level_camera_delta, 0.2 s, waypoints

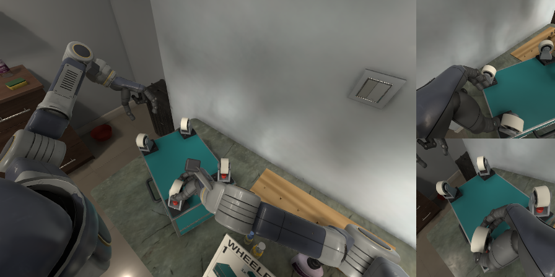R -82 477 246, -75 66 3, 26 26 93, 43, tips 15 16 124, 24 74 125, 6 73 125, -10 43 56, -22 42 51. L -228 416 505, 22 91 -37, -86 0 -51, 62, tips 15 -8 124, 24 -85 125, 7 -85 126, -10 -40 66, -21 -39 60. Base. Camera 747, 0 74 68, 100 0 0

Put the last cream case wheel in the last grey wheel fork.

R497501501497500490485t504532492i498484497m500484495r500499500l501499501 L500500500500500500499t500501500i500500500m500500500r500500500l500500500 B500500500
